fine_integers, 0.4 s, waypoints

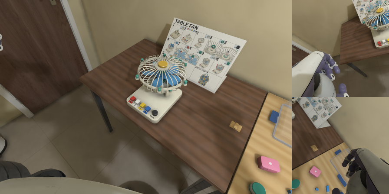R 309 -409 352, 0 0 -100, 100 1 0, 35, tips 15 12 111, 15 81 112, 7 43 74, -10 40 66, -21 39 60. L 280 450 427, 0 0 -100, -100 0 0, 14, tips 17 -26 106, 17 -68 108, 6 -43 74, -10 -40 66, -21 -39 60. Base. Head 17 50. Camera 123 22 630, 61 18 -77, 29 -96 0
30858,-40903,35169,22067,22352,81,3474,1521,1231,11051,1540,8066,11162,652,4344,7381,-985,4045,6566,-2104,3892,5954,27975,44986,42745,-22194,22211,-10,1406,1728,-2636,10637,1710,-6771,10803,597,-4313,7401,-974,-4046,6575,-2142,-3889,5962,0,0,0,2931,8813

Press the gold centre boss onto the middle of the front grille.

28092,-45018,30569,22165,22255,81,3457,1525,1230,11053,1525,8094,11168,653,4344,7391,-994,4042,6531,-2072,3889,5961,27993,44944,42691,-22264,22148,21,1459,1728,-2631,10639,1707,-6743,10800,621,-4320,7325,-981,-4101,6524,-2122,-3891,5967,0,13,0,2931,8813
